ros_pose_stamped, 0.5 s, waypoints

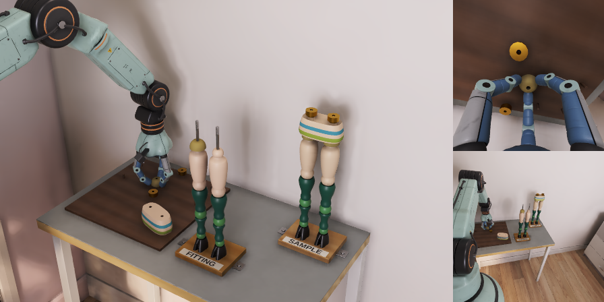R 582 -24 763, 0 0 -100, 9 100 0, 27, tips 0 -22 146, 19 11 146, -19 10 146. Camera -302 -1070 1620, 65 58 -50, 66 -75 -1
pose: {position: {x: 0.5819, y: -0.0244, z: 0.7629}, orientation: {x: 0.043, y: 0.999, z: -0.001, w: 0.000}}
gripper: {position: 0.0274}
thumb: {thumb_x: 0.0000, thumb_y: -0.0219, thumb_z: 0.1461}
index: {index_x: 0.0187, index_y: 0.0108, index_z: 0.1462}
middle: {middle_x: -0.0191, middle_y: 0.0103, middle_z: 0.1462}

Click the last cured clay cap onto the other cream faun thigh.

pose: {position: {x: 0.5799, y: -0.0308, z: 0.7908}, orientation: {x: 0.043, y: 0.999, z: -0.001, w: 0.000}}
gripper: {position: 0.0124}
thumb: {thumb_x: 0.0000, thumb_y: -0.0150, thumb_z: 0.1435}
index: {index_x: 0.0092, index_y: 0.0054, index_z: 0.1418}
middle: {middle_x: -0.0091, middle_y: 0.0050, middle_z: 0.1418}
